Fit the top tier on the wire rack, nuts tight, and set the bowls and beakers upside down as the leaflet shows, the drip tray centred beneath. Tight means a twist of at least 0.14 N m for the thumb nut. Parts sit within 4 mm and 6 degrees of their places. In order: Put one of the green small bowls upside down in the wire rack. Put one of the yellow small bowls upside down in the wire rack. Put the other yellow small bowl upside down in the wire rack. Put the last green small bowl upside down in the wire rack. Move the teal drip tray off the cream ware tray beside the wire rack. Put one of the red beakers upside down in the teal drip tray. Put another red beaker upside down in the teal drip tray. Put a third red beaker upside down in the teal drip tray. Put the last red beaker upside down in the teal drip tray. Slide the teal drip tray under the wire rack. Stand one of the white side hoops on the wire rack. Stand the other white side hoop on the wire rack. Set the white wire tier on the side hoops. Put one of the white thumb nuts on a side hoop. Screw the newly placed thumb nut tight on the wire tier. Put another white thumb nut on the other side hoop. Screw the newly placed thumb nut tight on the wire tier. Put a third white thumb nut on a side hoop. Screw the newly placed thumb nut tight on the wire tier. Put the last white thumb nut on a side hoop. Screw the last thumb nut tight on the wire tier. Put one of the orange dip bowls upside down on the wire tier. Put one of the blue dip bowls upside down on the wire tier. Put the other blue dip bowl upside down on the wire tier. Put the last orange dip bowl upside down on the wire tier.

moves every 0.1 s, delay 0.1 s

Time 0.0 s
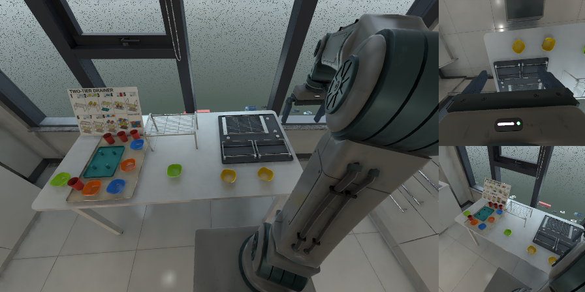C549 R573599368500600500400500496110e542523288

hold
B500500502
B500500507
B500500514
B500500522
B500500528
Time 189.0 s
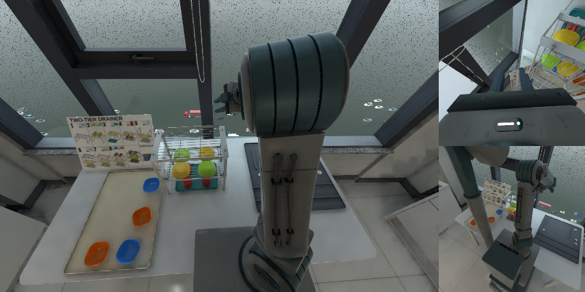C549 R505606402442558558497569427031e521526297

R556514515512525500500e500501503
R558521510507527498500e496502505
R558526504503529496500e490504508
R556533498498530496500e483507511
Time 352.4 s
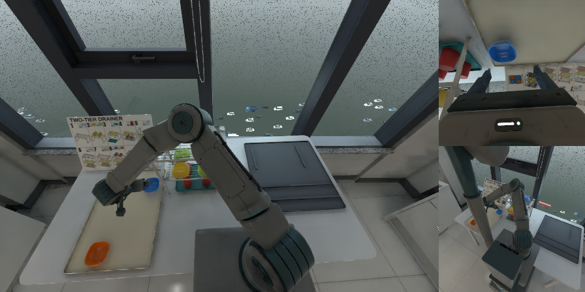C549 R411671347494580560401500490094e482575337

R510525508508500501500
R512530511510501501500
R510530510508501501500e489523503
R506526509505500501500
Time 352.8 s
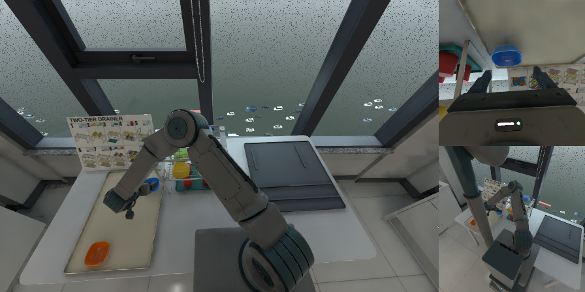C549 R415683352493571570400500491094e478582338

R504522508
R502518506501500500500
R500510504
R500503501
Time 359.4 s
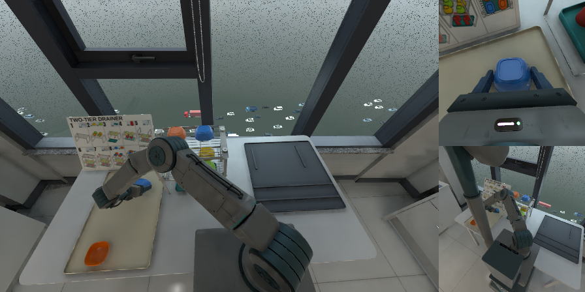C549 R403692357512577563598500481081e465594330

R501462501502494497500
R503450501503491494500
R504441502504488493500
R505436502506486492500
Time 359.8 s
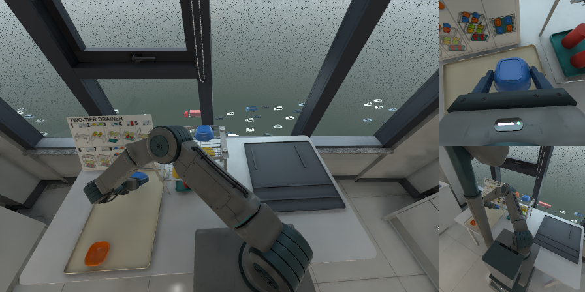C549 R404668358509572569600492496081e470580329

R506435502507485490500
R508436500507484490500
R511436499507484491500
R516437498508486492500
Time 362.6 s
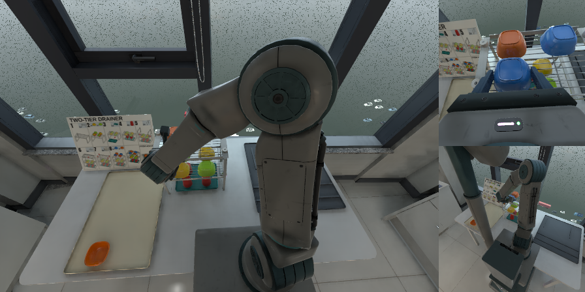C549 R457627360491560580600502509081e521527301

hold
hold
R500500499500500500510
hold
hold
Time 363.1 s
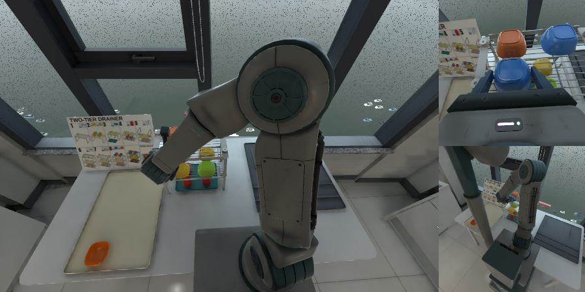C549 R457627360491560580600502510091e521527301

R501500500
hold
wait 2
R501495496500500500503
R501488492500499500500
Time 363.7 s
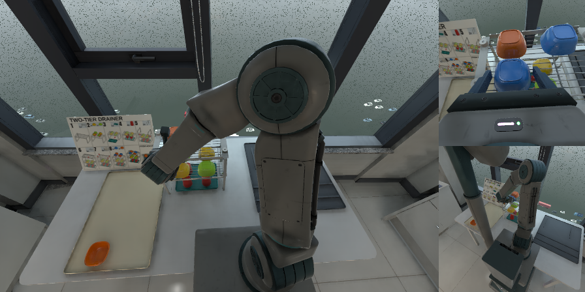C549 R457626360491560580600502509094e521527300

R498479488500496498500
R493474485501491495500
R480477479503482489500
R468485474505474484500
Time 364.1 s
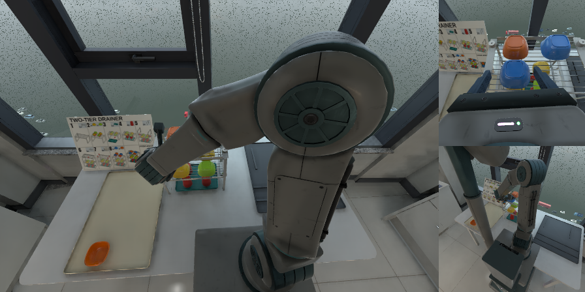C549 R452616352483559579595490528094e524523288

R462496472507470481500
R464504473509469480500
R468508474511468480500
R470510475512469481500
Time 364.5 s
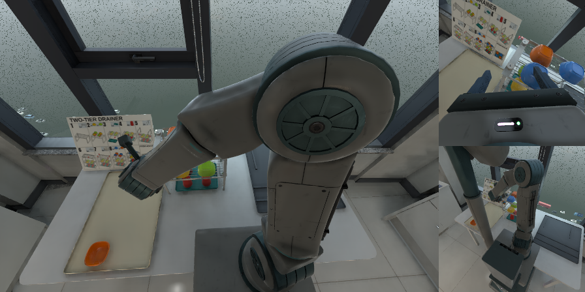C549 R439618342467557575571462559094e521524289

R473512476514470482500e488507520
R475513477515470482500
R476513478516470482500
R477514478518471481500
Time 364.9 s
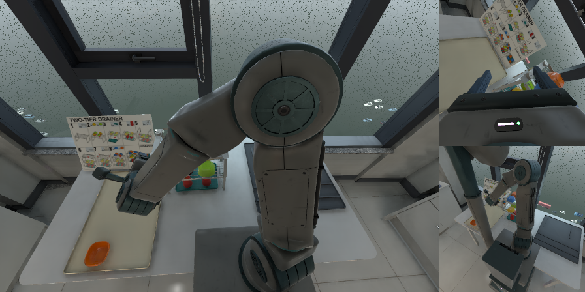C549 R426623331449552568520430569094e516527297

R479515479519472481500
R480515479519472482500
R481514479519473482500
R482515480519473481500
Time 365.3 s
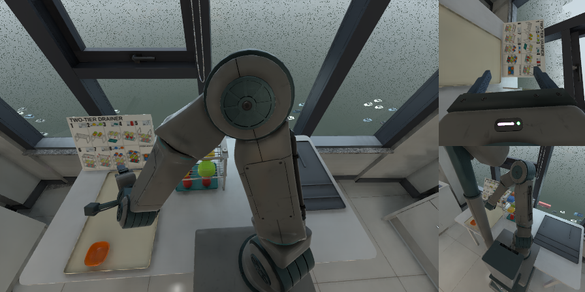C549 R418629323438551560479415549094e508531302

R482516480520473481500
R483516480520473482500
R483517480520473482500
R484517480520473482500
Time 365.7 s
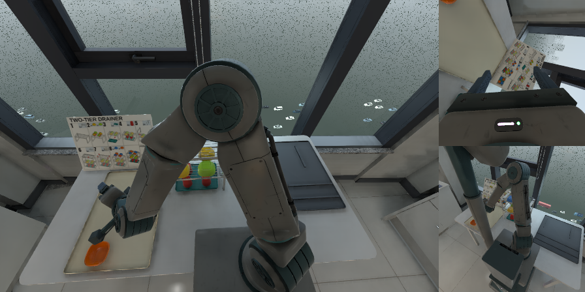C549 R411636315431553549443418507094e500535304

R484517479520473482500
R484518479519472482500e485507500
R485519479519471482500e486507500
R485520479518471483500
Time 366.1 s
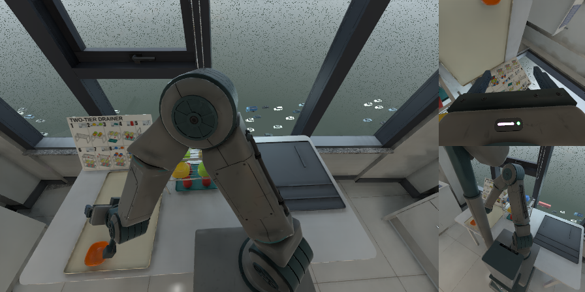C549 R404644306428560536430441459094e494538304

R486521478517470483500
R485521477517469484500
R485523477516469485500
R485525475515468486500
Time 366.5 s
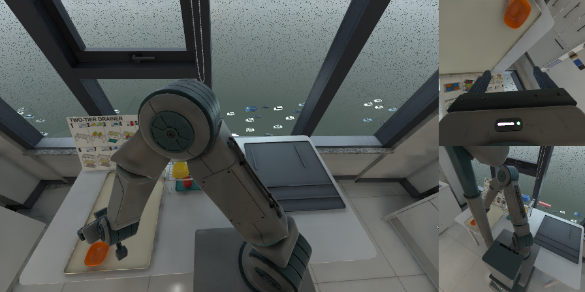C549 R396655295432571519451475416094e486541300

R485526474514467488500
R485527475512468489500
R487527478510472491500
R489525481508476494500
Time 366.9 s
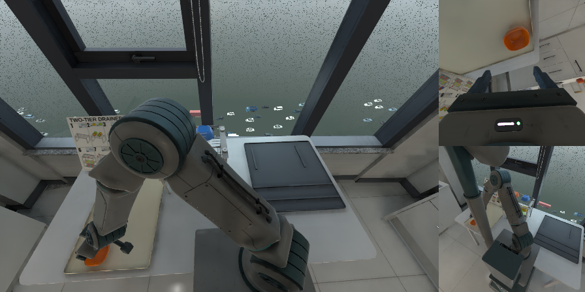C549 R391665286438578504487494401094e476547296

R493520487505483496500
R495514493503490498500
R498507496501495499500
R499502499
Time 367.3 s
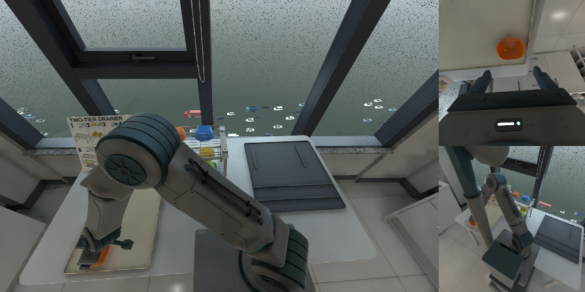C549 R388671282441581497505500400094e471552296

hold
R500500500500500500500
hold
hold
R500507500500500503500
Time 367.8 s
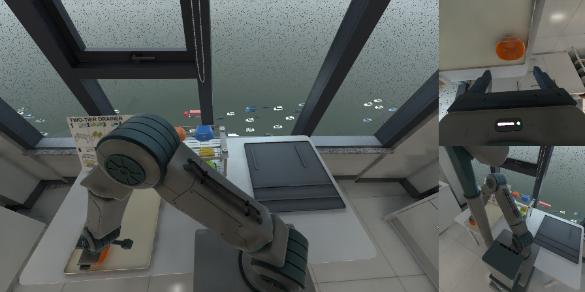C549 R388671282442581497505500400094e471552296

R499516500500500505500
R497526501500500508500
R495530501499500510500
R495529500499500509500e489540536
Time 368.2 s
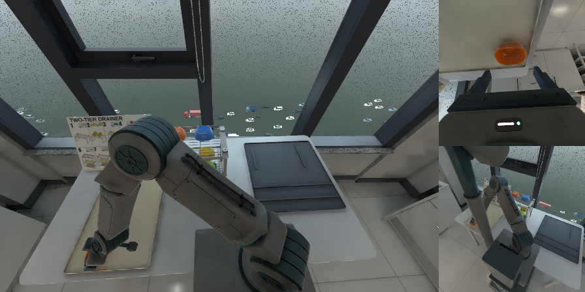C549 R387681282433575497505500400094e466564309

R495525500499500506500
R494521499
R494517499
R497510499
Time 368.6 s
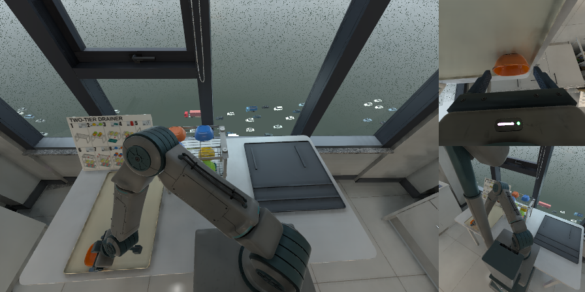C549 R384691281430571496506500400094e462575315

hold
hold
R500500500500500500497
R500500500500500500496
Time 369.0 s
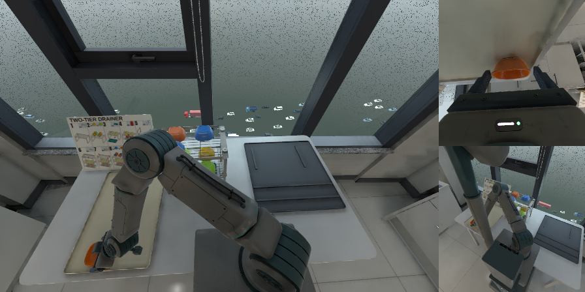C549 R384691281430571496506500400094e462576315

hold
R501499500500500500497
hold
R500500500500500500497
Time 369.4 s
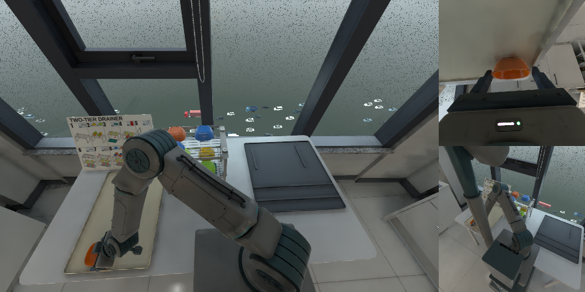C549 R384691281430571496506500400084e462576315

hold
R500500500500500500497
hold
R500500500500500500497
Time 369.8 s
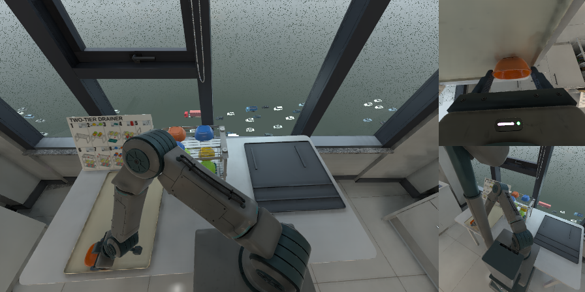C549 R384691281430571496506500400081e462576315

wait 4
R501493500
R501486501500501500500
R501480502497506499500
R501479503493513496500
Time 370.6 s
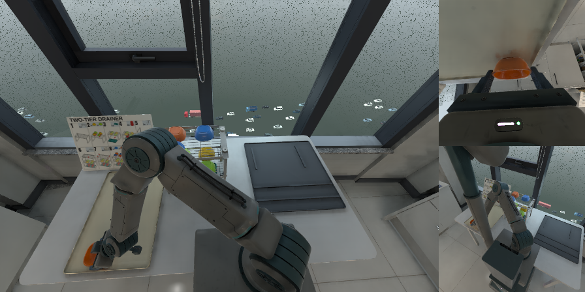C549 R384688282430571497504499400081e464572313

R501480505488523494500
R502483508485530494500
R503485511484534495500e504482482
R504486513484536496500e504484483
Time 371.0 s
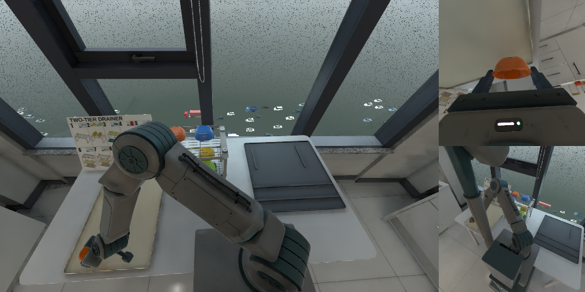C549 R385680285436576507468482407081e466562306

R504488514485537497500e503487484
R504491514486537499500
R505493515487537501500
R505494517488537503500
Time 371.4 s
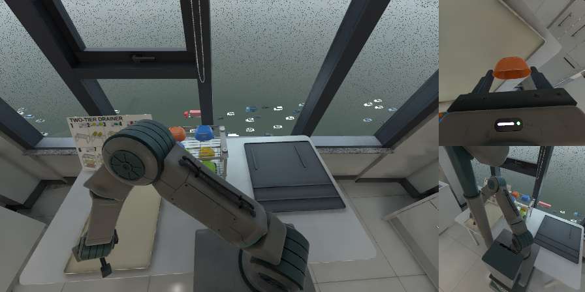C549 R387675291446581523425466443081e467558301

R506495517488537506500
R506497518488537508500
R505499518489536511500
R505500518489535513500
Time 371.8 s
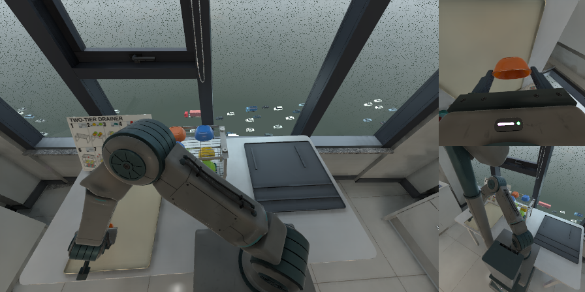C549 R389673299454581537414450503081e467559302

R505501518489534515500
R505501518489533517500
R505502518488532520500
R505504517488530522500
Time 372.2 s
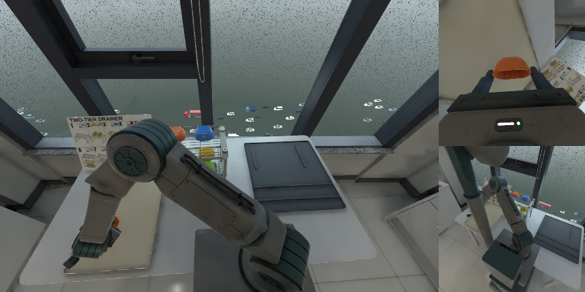C549 R391674307455576546442435550081e467561306

R505505518487529523500
R505505518486528524500
R505506519485527525500e504516527
R505506518485525526500e505520530
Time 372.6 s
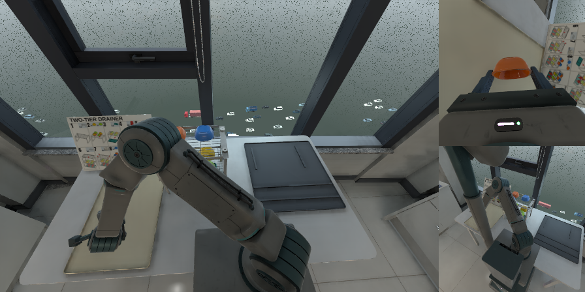C549 R393676313450570551485435575081e468566314

R505507520484524527500
R505508520484523528500
R506509522483522528500
R506510522483520528500
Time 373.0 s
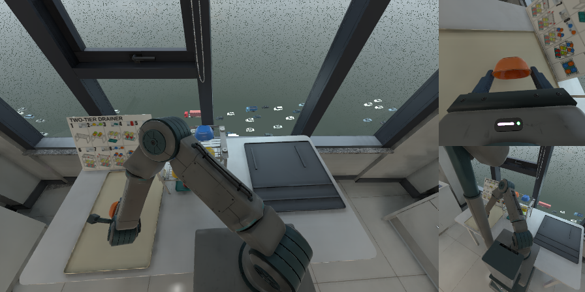C549 R395680323440559554541464584081e471577328

R506510521485517525500
R505509518487513521500
R503508512491509514500
R502508508495505508500
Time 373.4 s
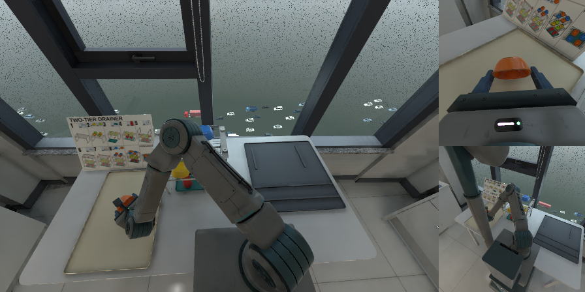C549 R397683330435551556564496577081e476588339

R501509503498502504500
R501509501499501501500
R502507498497500497500
R504505496494500493500
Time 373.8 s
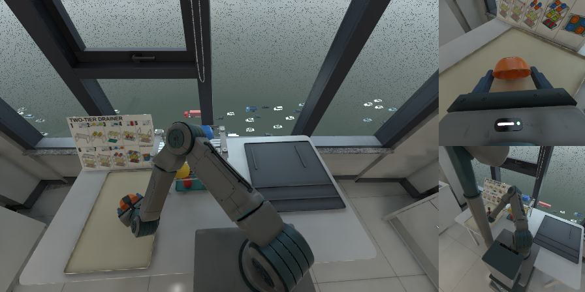C549 R398687330435551556565500576081e477592341

R507506495490500488500
R508509495487500484500
R508511494485500482500
R508512493484500481500
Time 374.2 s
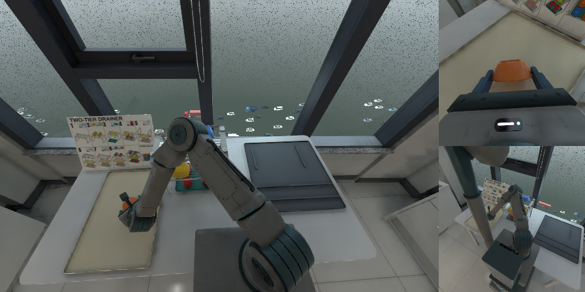C549 R400690329446570548565499576081e479585340

R506512495485500483496
R503510496487500486508
R502508497491500490500
R501505499494500494500
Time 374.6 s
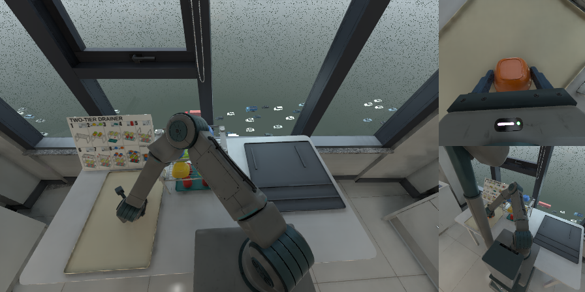C549 R403695327465588532565499576081e479582339

R501502500497500497500
hold
hold
R500500500
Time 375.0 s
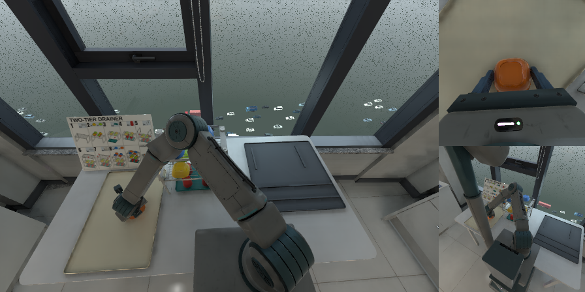C549 R403696327469591528565499576081e479583339

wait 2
R500493500
R501484500
R503472499498501500500
R507463497496502501500
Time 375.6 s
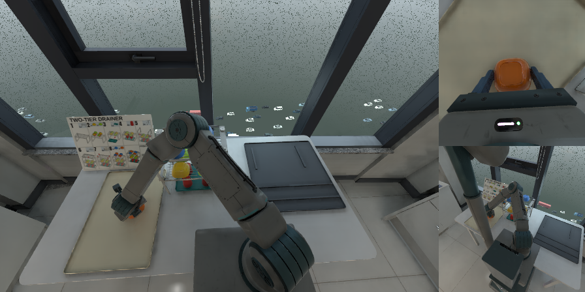C549 R403691327469591528565499576081e481578338

R513452496495503502500
R519445494493504502500
R524442494491505502500
R527442494490505502500
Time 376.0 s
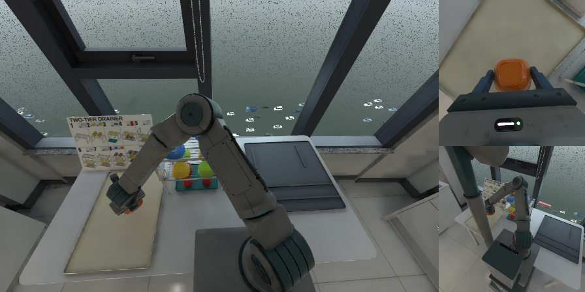C549 R411668324467592521570509571081e496560336

R530443495490506501500e553466496
R532444496490507501500e555471496
R534446498490508501500e557475493
R536447501491509500500e557478490
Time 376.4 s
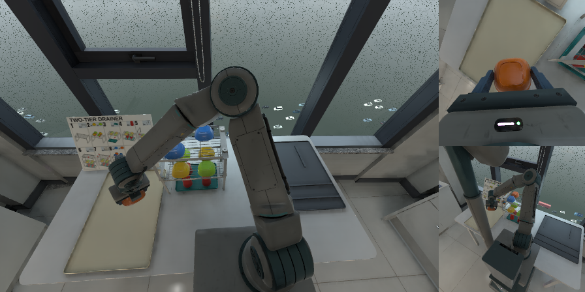C549 R423647322467594513576518563081e519547333

R538449506494510499500e555481487
R540451510496511498500
R543454515499512497500
R545458519503513496500
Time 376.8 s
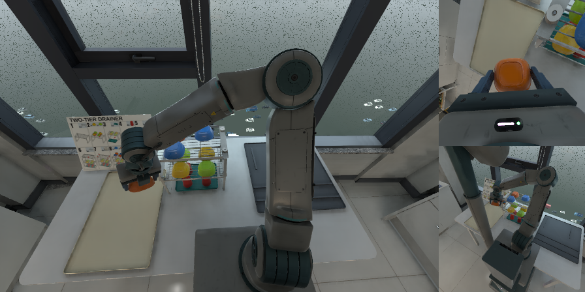C549 R439626325470595510585521549081e542538325

R547465525507514496500
R549471530510514495500e538489469
R552480536513515495500e534492470
R554488541516516495500
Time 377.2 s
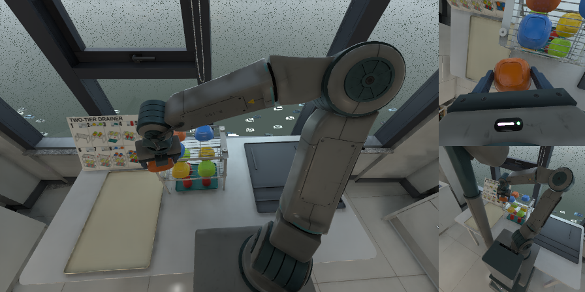C549 R462612338481594529595510531081e558533312

R553498543518515496500
R549507543518514497500
R541515538516512498500
R530518530513509499500
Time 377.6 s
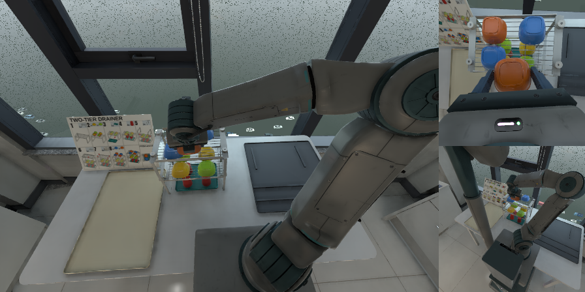C549 R480613353492585551599501514081e564530300

R518517520509506499500
R510513512505503500500
R504508505
R502503502501501500500
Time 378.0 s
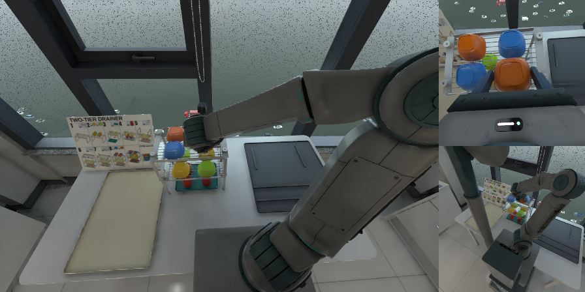C549 R487620361496579561600499507081e560528296

hold
hold
hold
R500506502
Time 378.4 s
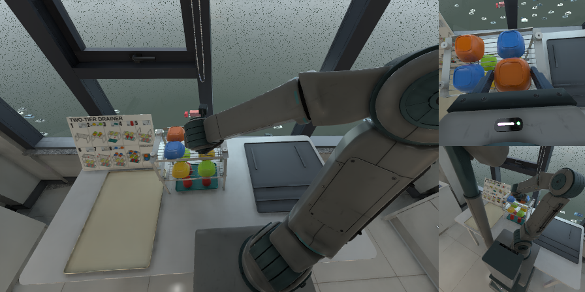C549 R487620361497579561600499507081e559527296

R500513504501500501500
R499515504501500501500
R500514503
R500512502
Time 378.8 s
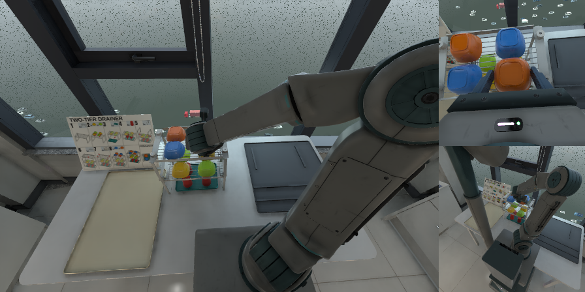C549 R487625362496578562600500506081e553526295

R500510501
R500506500
hold
hold
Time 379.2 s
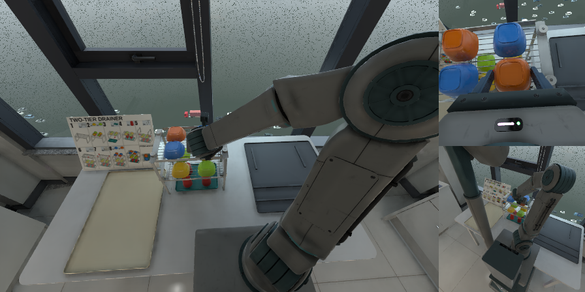C549 R487628363496578562600500506081e550525295

R500500500500500500510
hold
hold
hold
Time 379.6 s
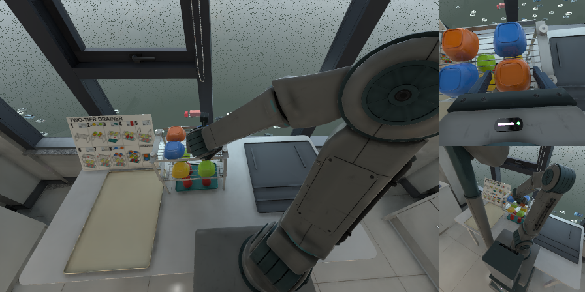C549 R487628363496578562600500507091e550525295

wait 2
R501496498
R501493497
R501488495
R498483493
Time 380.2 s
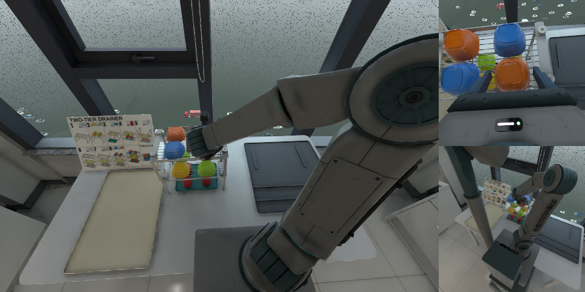C549 R487626361496578562600500507091e553526294

R491473491
R482466491
R470463494
R462464497
